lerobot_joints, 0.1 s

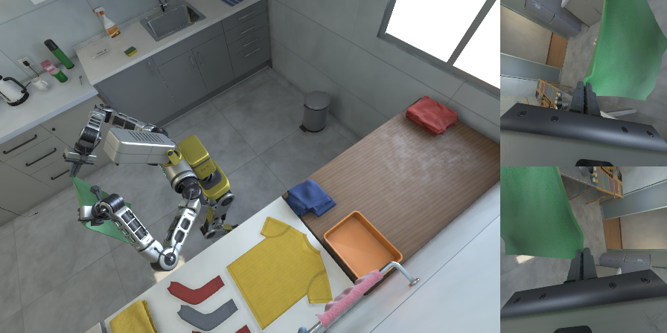R joints 132 45 -79 114 -97 87 -22, 439 -131 505, 83 14 -54, 54 0 84, 3. L joints 101 45 -44 115 80 -90 144, 441 133 505, 76 -42 -49, -54 1 -84, 3. Torso joints 374. Base. Camera -34 820 1345, -18 -48 -86, -82 56 -14
{"right_j1.pos": 131.8, "right_j2.pos": 45.0, "right_j3.pos": -78.8, "right_j4.pos": 114.4, "right_j5.pos": -96.6, "right_j6.pos": 87.2, "right_j7.pos": -22.3, "right_grip.pos": 2, "left_j1.pos": 101.3, "left_j2.pos": 45.5, "left_j3.pos": -43.7, "left_j4.pos": 114.7, "left_j5.pos": 80.4, "left_j6.pos": -90.2, "left_j7.pos": 144.4, "left_grip.pos": 3, "t1.pos": 374.3, "forward.pos": 0.0, "left.pos": 0.0, "turn_left.pos": 0.0}

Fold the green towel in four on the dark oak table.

{"right_j1.pos": 131.8, "right_j2.pos": 45.0, "right_j3.pos": -78.8, "right_j4.pos": 114.3, "right_j5.pos": -96.7, "right_j6.pos": 87.2, "right_j7.pos": -22.3, "right_grip.pos": 4, "left_j1.pos": 101.2, "left_j2.pos": 45.6, "left_j3.pos": -43.6, "left_j4.pos": 114.9, "left_j5.pos": 80.3, "left_j6.pos": -90.1, "left_j7.pos": 144.4, "left_grip.pos": 2, "t1.pos": 374.4, "forward.pos": -0.1, "left.pos": 0.0, "turn_left.pos": 0.0}
